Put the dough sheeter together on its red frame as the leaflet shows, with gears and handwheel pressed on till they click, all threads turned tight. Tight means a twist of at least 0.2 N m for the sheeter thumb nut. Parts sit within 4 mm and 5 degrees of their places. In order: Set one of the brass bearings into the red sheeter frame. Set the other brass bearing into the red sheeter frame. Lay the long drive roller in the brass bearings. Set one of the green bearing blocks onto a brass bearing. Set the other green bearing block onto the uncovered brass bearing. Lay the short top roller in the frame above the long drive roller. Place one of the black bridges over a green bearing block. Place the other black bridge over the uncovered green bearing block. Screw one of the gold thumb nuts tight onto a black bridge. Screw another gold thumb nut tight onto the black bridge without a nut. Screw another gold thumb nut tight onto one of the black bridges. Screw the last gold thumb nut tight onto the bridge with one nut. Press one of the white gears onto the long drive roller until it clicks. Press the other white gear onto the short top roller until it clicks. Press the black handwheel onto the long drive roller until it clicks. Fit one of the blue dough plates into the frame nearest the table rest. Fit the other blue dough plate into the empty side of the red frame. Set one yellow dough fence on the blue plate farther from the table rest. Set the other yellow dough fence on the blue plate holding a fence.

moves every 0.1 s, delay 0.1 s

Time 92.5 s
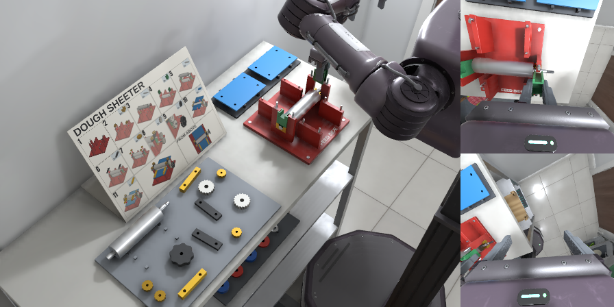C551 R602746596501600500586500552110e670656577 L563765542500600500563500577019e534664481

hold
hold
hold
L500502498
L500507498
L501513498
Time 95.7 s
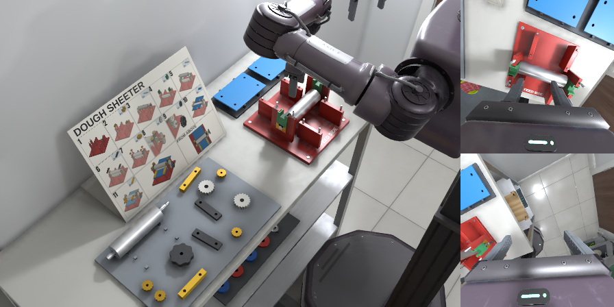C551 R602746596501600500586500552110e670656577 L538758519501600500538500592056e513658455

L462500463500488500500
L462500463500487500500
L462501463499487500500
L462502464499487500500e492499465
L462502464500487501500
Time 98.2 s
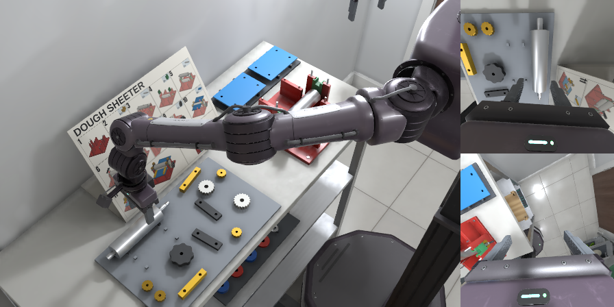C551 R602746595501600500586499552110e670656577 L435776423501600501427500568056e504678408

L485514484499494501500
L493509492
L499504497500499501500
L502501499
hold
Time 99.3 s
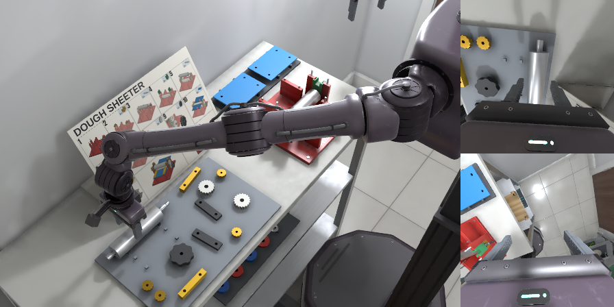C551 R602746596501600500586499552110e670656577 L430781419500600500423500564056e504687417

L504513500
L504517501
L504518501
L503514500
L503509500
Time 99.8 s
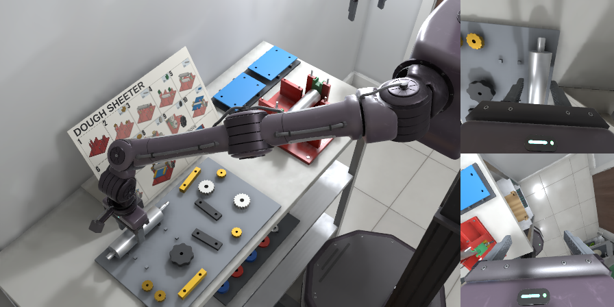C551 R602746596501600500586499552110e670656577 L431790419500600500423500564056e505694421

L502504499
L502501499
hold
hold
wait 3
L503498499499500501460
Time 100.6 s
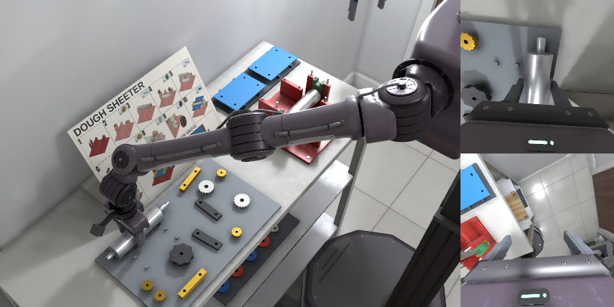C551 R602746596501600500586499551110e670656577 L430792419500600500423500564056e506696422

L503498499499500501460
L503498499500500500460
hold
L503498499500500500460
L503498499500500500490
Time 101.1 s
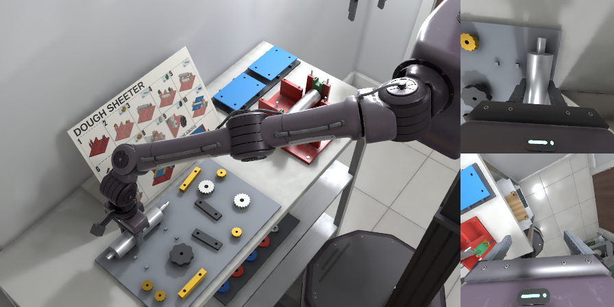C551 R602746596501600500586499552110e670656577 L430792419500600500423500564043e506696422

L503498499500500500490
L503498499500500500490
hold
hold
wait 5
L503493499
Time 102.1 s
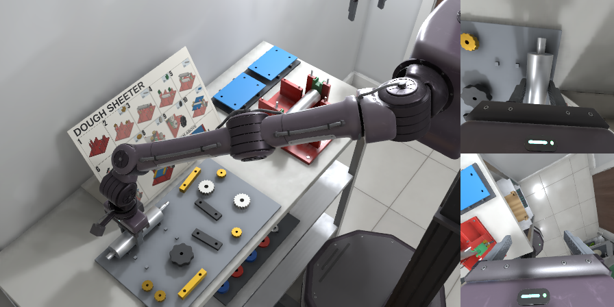C551 R602746596501600500586499552110e670656577 L430792419500600500423500564043e506696422

L503487500
L507476504500499501500
L515469509
L524464517501500499500
L531466524501501499500
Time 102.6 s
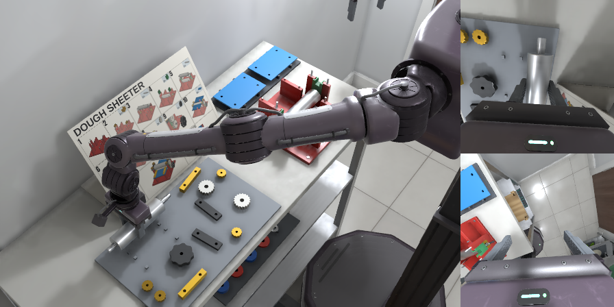C551 R601746595501600500586499552110e670656576 L435781422500600499423500563043e504683408

L534470530
L538474533
L540478535
L540481535
L541482536
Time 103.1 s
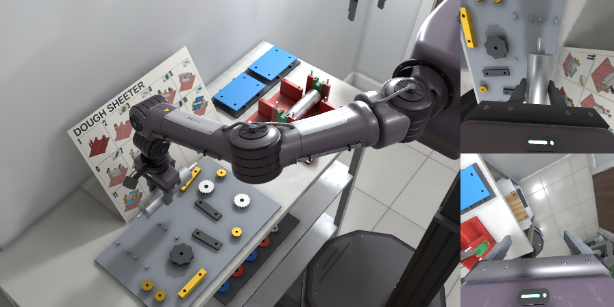C551 R602746596501600500586499551110e670656577 L454769440499600499423500564043e507676394

L541483536
L541484535e498489506
L542485536e496484512
L541486536e495484517
L541487535e495487518
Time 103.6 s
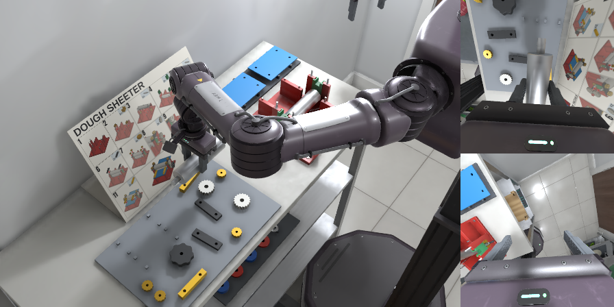C551 R602746595501600500586499551110e670656577 L476762459499600499423500564043e507670396

L541487535e495486522
L541488535e495486527
L541489536e495488530
L541490536e496487534
L541491535e497490535
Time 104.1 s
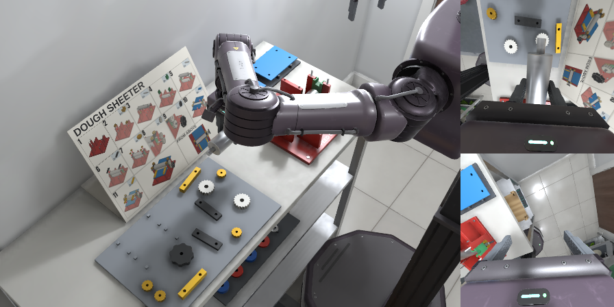C551 R602746596501600500586499552110e670656577 L498757479499600499423500564043e504663410

L541492535e499493538
L541493535e502489541
L541493535e505488544
L541495534e507494545
L541497535e508499543
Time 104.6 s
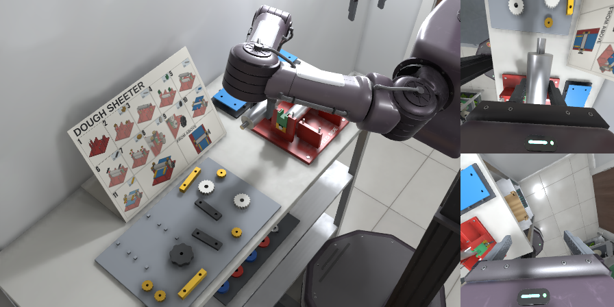C551 R602746596501600500586499552110e670656577 L520754499499600499423500564043e506658432

L541499535e511504545
L540500534e513505543
L538504532e516506542
L536509530e518508540
L528513523
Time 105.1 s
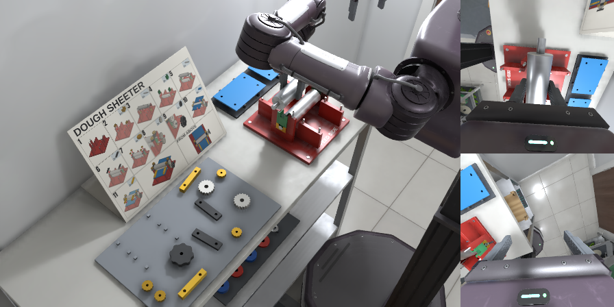C551 R602746596501600500586499552110e670656577 L541757518500600499423500564043e513661456

L518516514
L508513506
L502508501
L500503498
hold
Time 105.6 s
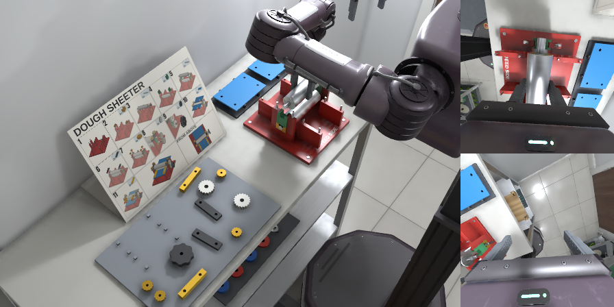C551 R602746596501600500586499552110e670656577 L546764523500600499423500564043e516665462

hold
hold
hold
hold
hold
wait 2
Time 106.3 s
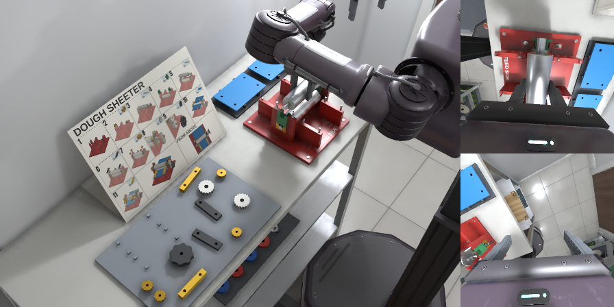C551 R602746596501600500586500551110e670656577 L546764523500600499423500564043e516665462

L498497497499500502500
L496498496498500503500
L498500497
L500502498
L501502499
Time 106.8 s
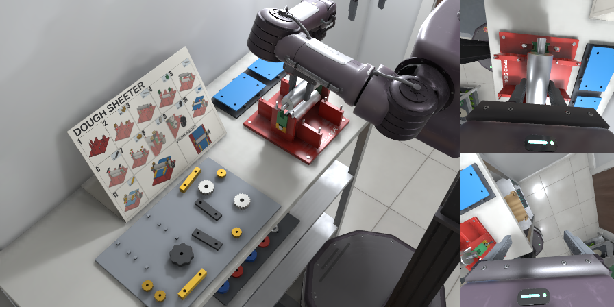C551 R602746596501600500586500552110e670656577 L545765522497600497423500564043e517665464

L502500500
L502499500
L502499499
L501501498501500499500
L500503498502500499500
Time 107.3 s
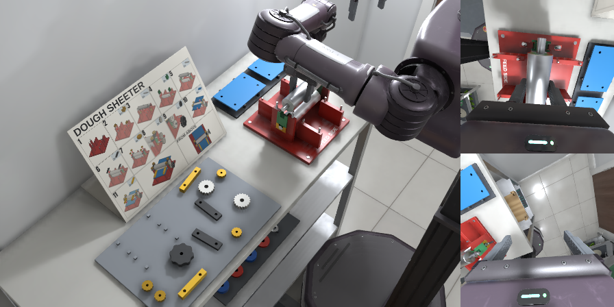C551 R602746596501600500586500552110e670656577 L545767523497600497423500564043e517666464

L500504498502499499500
L500506498502500498500
L500507498
L500507498
L501505498
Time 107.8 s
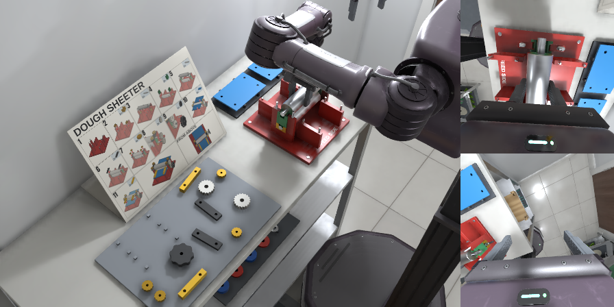C551 R602746596501600500586500552110e670656577 L545772523499600500423500564043e516669463

L501503499
L500500499
hold
hold
hold
L500500499500500500540
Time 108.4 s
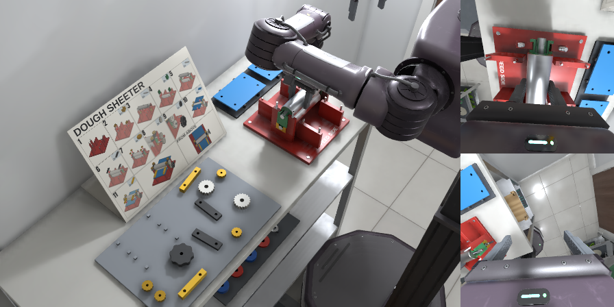C551 R602746596501600500586500552110e670656577 L545773523499600500423500564043e516670463

L500500499500500500540
L500500498500499501540
L500500498500499500540
L500500499500500500540
L500499499500500500539
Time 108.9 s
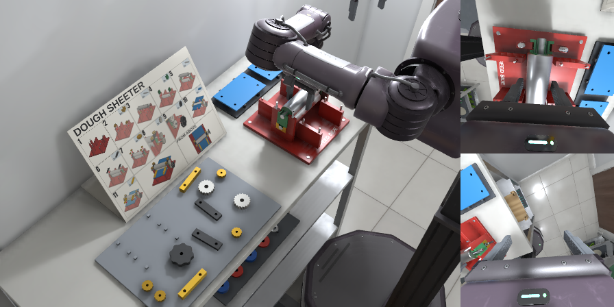C551 R602746596501600500586500551110e670656577 L545773523499600500423500564072e516671463

L501499498
hold
hold
hold
L500497498
L500492498
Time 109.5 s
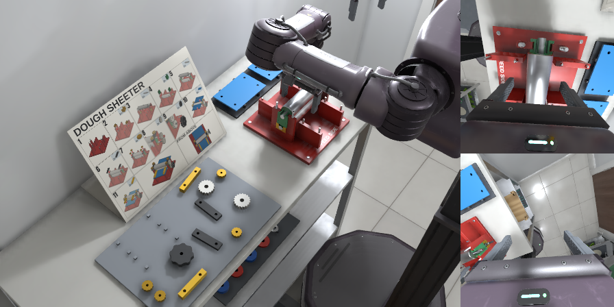C551 R602746596501600500586500552110e670656577 L545773523499600500423500564096e516670463

L499485498
L498477496e499485496
L492478487e495483489
L480486475
L471496464500501500500
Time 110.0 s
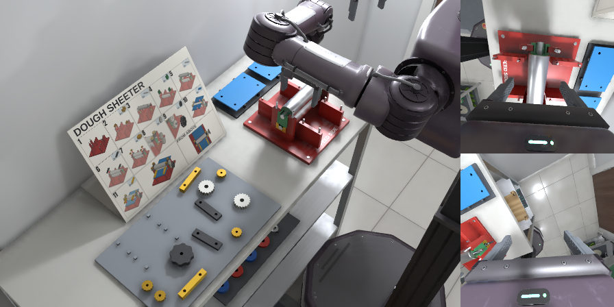C551 R602746596500600500586500552110e670656577 L542764519499600500423499564096e513664456

L467501459
L467504458
L467505458
L467506459e491497459
L467507459500501500500
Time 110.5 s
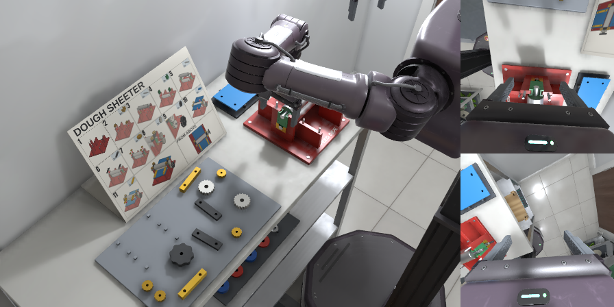C551 R602746596501600500586500552110e670656577 L524766497499600500423499564096e504663432

L468507459
L467509458
L467509459
L467510459e503512461
L467511459500501500500e505517459
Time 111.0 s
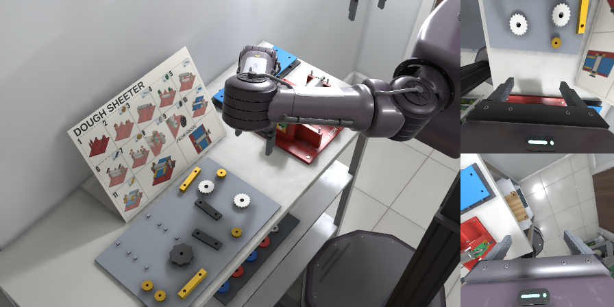C551 R602746596501600500586500552110e670656577 L506770475500600500424499565096e504666408

L468512459e507518463
L468513460e507510472
L468514461e508511474
L469516462
L472518464
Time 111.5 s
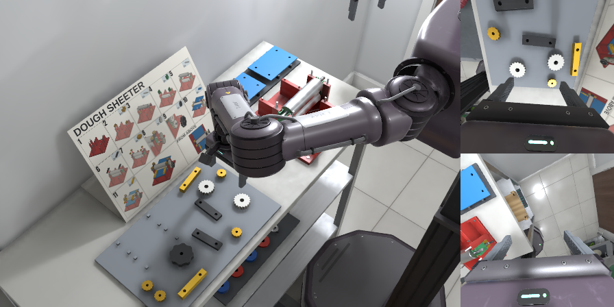C551 R602746596501600500586499551110e670657577 L488778454500600501425500566096e509674390

L477518471
L485519480500501500500
L492516489
L497510495500500501500
L500504499
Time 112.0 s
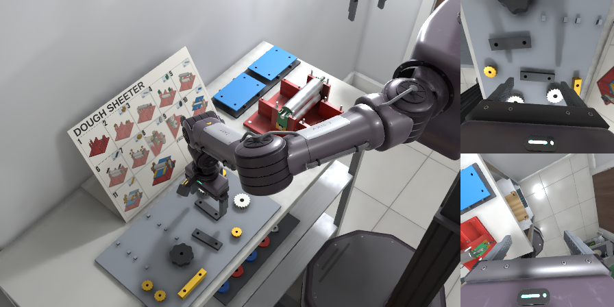C551 R602746595501600500586499552110e670657577 L479788442500600500425500566096e510677388

L501501500
hold
hold
hold
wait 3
L502499500
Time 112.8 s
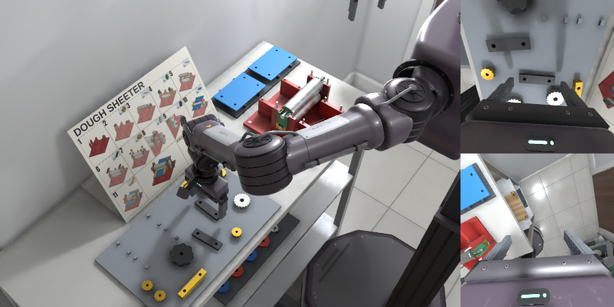C551 R602746596501600500586499552110e670657577 L479789442500600500425499566096e510677388

hold
L501499500
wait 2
L501503499
L501507499
L501510499
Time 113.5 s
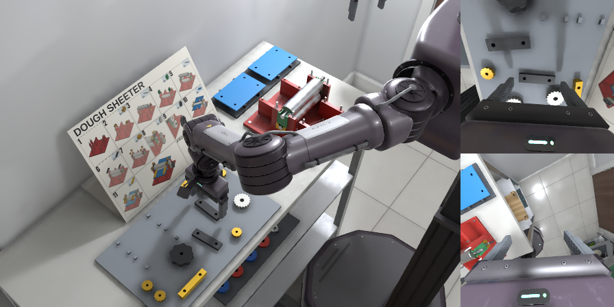C551 R602746596501600500586499552110e670657577 L479790442500600500425499566096e509677389

L501512499
L501510499
L501505499
L500501500
L501500500e499506503
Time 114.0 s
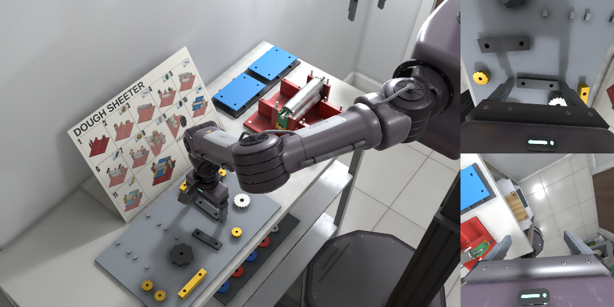C551 R602746596501600500586499552110e670657577 L479795442500600500425500566096e509679391

hold
hold
L500499499500501500500
hold
L501499500
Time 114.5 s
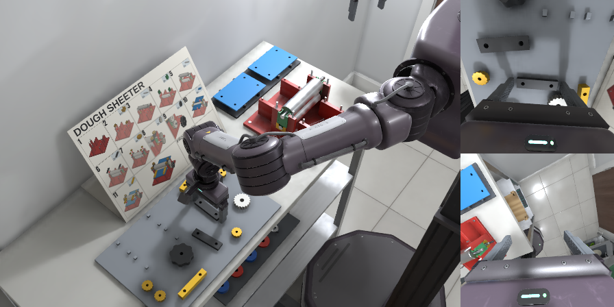C551 R602746596501600500586499551110e670656577 L479795442500600500426500567096e509680390

hold
L501499499500500500460
L501499499500500500460
L501499499500500500460
hold
L501500499500500500460
L501500499500499500490
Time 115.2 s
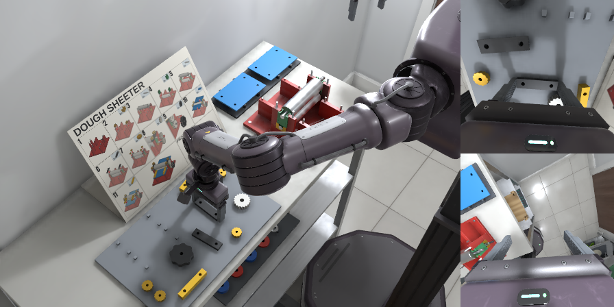C551 R602746596501600500586499552110e670656577 L479795442500600500426500567083e509680390

L501500499500500500490
L501500499500500500490
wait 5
L501495500
L502489501
L506480507
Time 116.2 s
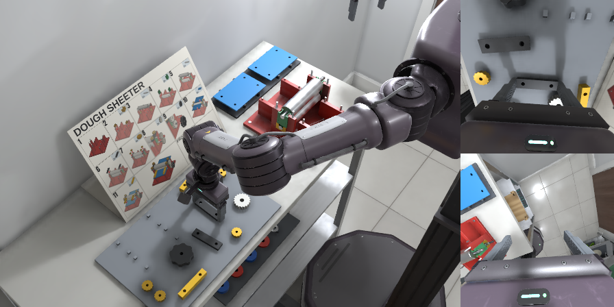C551 R602746596501600500586499552110e670656577 L479793442500600500425500566083e509679390

L512473513
L520470522
L526470530
L530473535
L531477537500499499500e490492523
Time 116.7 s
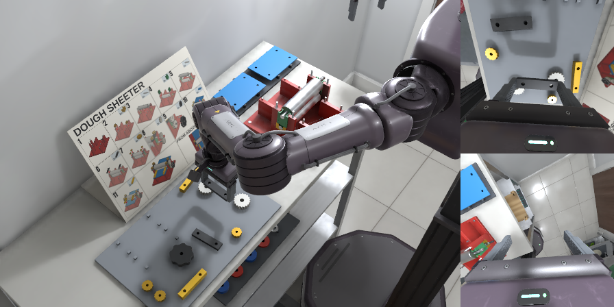C551 R602746595501600500586499551110e670656577 L488779453500600500425500566083e508676391

L532480538
L533481538
L533482538
L533483538
L534485538e494494540
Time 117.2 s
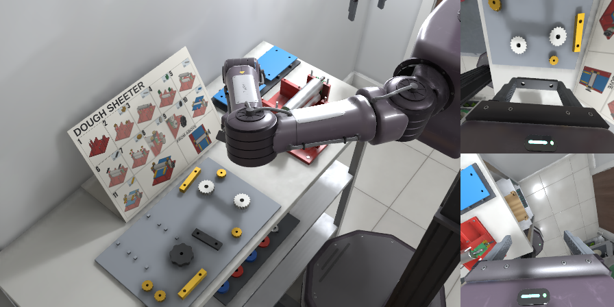C551 R602746596501600500586499552110e670656577 L506769475500600500425500566083e504673408

L534486539500499500500e497483548
L534487539e501478552
L534487539e504483549
L534488538e508485548
L534489539e512486549
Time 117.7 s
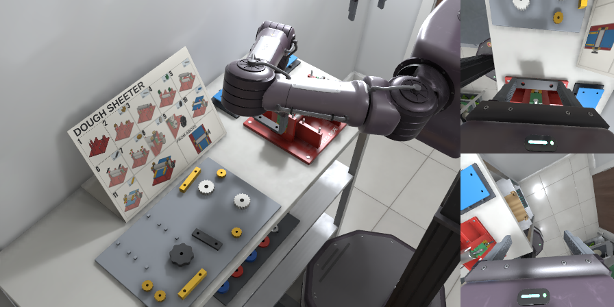C551 R602746596501600500586499552110e670656577 L524761497500600500424500565083e505664434

L533490539e514491546
L533491538501499500500e516497543
L534491539e522493545
L534493539e527491546
L533494539e529495543
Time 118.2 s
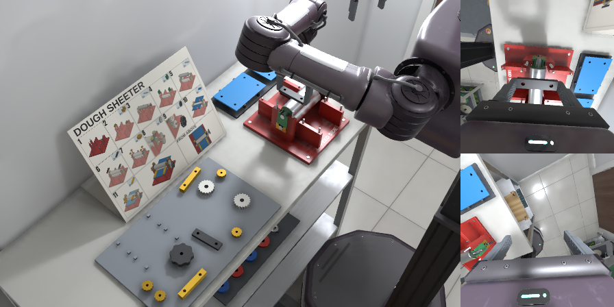C551 R602746596501600500586499552110e670656577 L542757519500600500423500564083e515659459

L533496539e530501540
L532498537500499500500
L530502533
L523507525
L515510516
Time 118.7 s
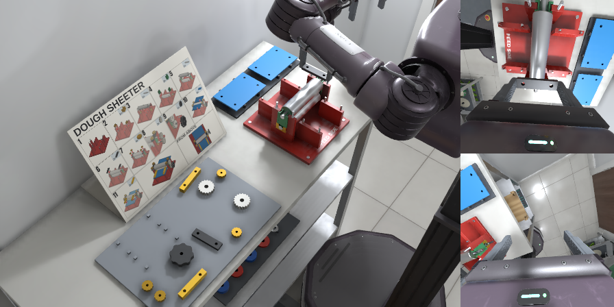C551 R602746596501600500586500551110e670656577 L560756540500600499423501564083e531662478

L507510507
L502507501
hold
L500500498
hold
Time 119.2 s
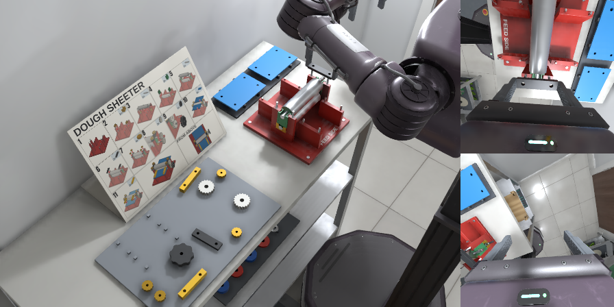C551 R602746596501600500586499552110e670656577 L562760543500600500423500564083e534664480

hold
hold
hold
L499500497
hold
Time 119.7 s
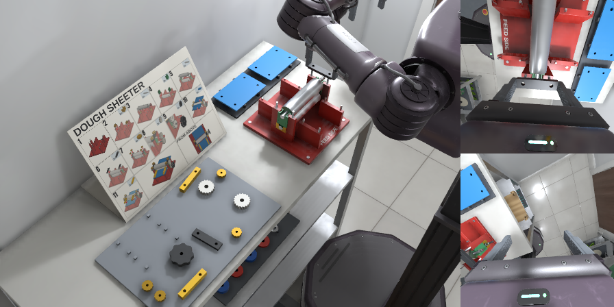C551 R602746596501600500586500551110e670656577 L562761543500600500423500564083e534664480

hold
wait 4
L500501498501501500500
L500502498
L500503498
L500503498
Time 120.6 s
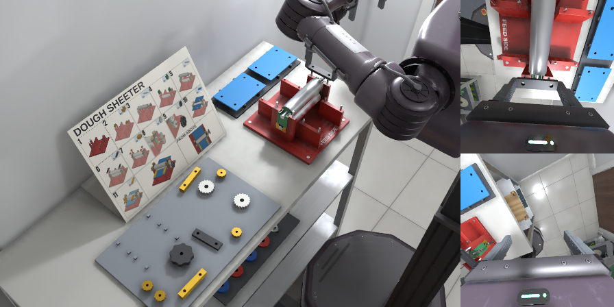C551 R602746596501600500586500552110e670656577 L562761543500600500423500564083e533665480

L500503498
L500502498
L500501498
hold
hold
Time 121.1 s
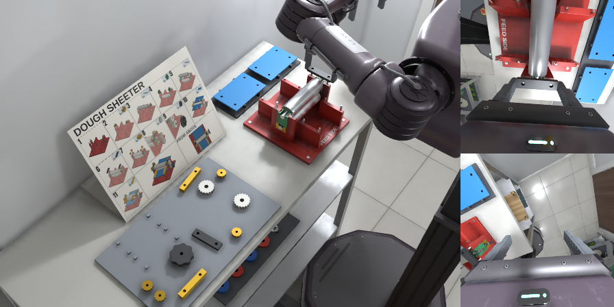C551 R602746596501600500586500552110e670656577 L562763543500600500423500564083e533666480

hold
L501501499
L501502500
L501504499
L500505499
hold
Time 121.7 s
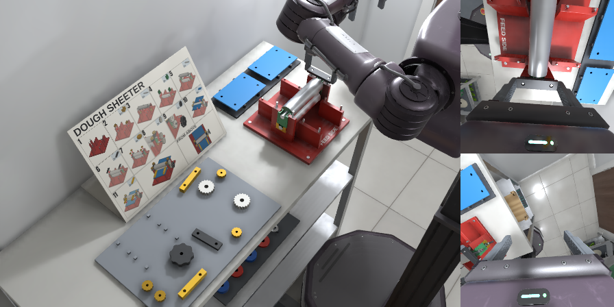C551 R602746596501600500586500552110e670656577 L562765543500600500423500564083e534667480

hold
L501499498
hold
L501500498
L501504498
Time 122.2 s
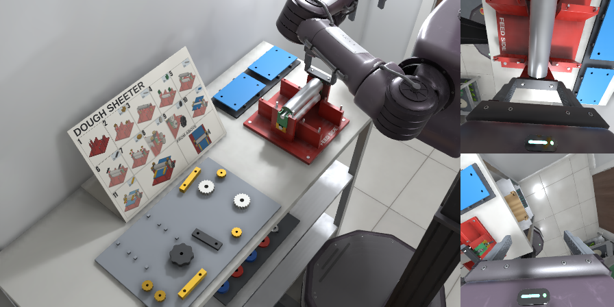C551 R602746596501600500586500552110e670656577 L562765543500600500423500564083e534667480

L500507498
L500506499
L499504498
L500502498
hold
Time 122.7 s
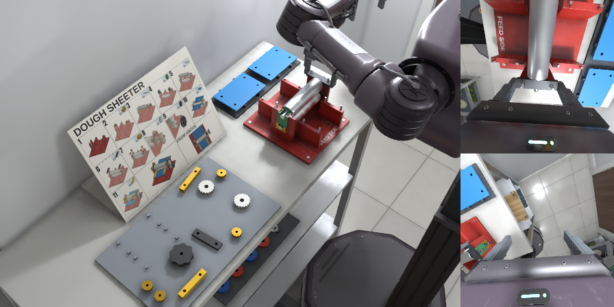C551 R602746596501600500586500551110e670656577 L562768543500600500423500564083e534669481

hold
L500500498500500500513
hold
hold
hold
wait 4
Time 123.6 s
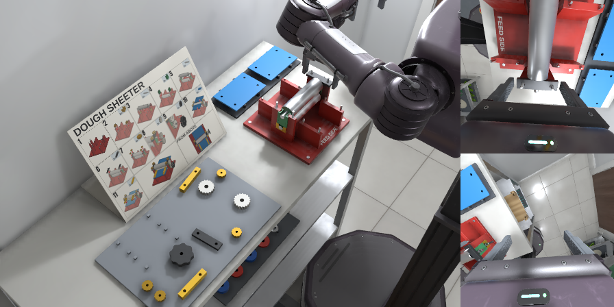C551 R602746596501600500586500552110e670656577 L562768543500600500423500564096e534669481

L500496498
L500492498
L498485496e499489498
L495477491
L488476480
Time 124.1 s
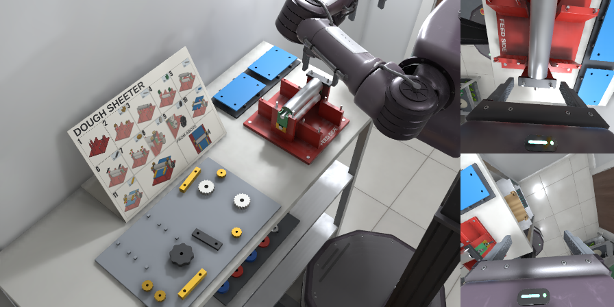C551 R602746596501600500586500552110e670656577 L561762542500600500423500564096e532664479

L480482468500499500500
L473488459
L471494456500499500500
L471498456500499500500e474494463
L472501456500498500500e477495462
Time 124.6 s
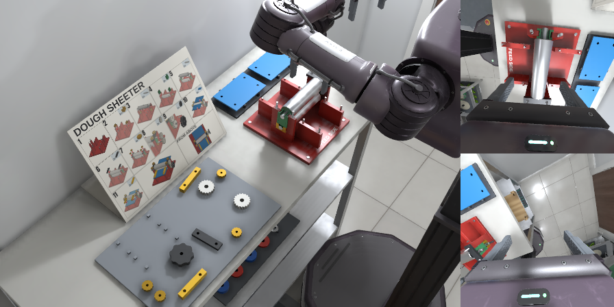C551 R602746596501600500586499552110e670656577 L547757521500600501422499563096e516659460

L473502456e479497460
L472504456499499500500e482499460
L471505456499499500500e484500457
L471506456500499500500e487502456
L471506456500499500500e490503455
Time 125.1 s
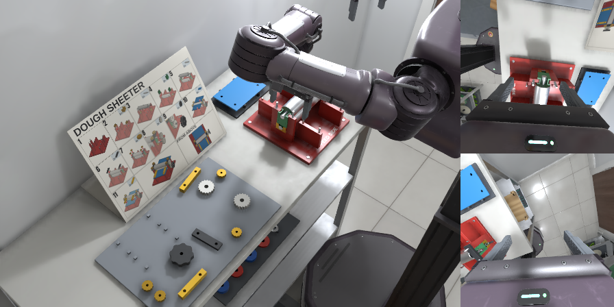C551 R602746596501600500586500551110e670656577 L532759498500600501421500561096e506658435

L472507456500499500500e493503454
L472508456500498500500e497504456
L472509457
L472509457
L472510457500499500500e505516454
